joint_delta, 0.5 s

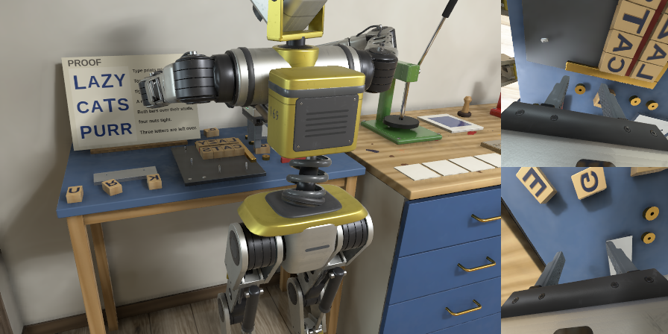R joints 100 41 -111 96 -83 76 -122, 469 -190 77, 0 0 -100, 8 100 0, 74. L joints 73 15 -83 115 76 -99 8, 310 -2 67, 0 1 -100, 100 0 0, 53. Torso joints 426. Base. Camera -779 378 490, 87 -29 -41, -32 -95 1

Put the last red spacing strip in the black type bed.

R500500500500501500500500 L491274469348470504581500 B500500500
